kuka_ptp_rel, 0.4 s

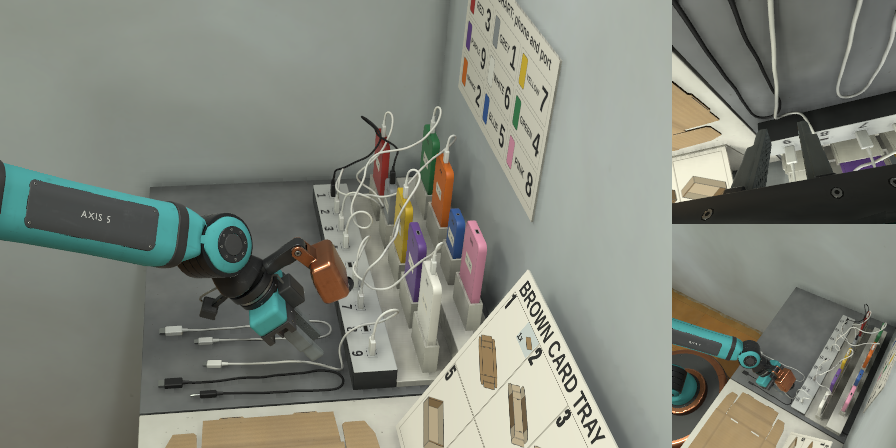R joints 10 -7 127 -33 29 51, 637 -159 58, 50 -35 -79, 59 81 1, 30. Base. Camera -73 -940 976, 57 60 -56, 74 -67 3

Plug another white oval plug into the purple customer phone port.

PTP_REL {A1 0.64, A2 1.26, A3 -3.94, A4 16.92, A5 14.90, A6 -13.43}
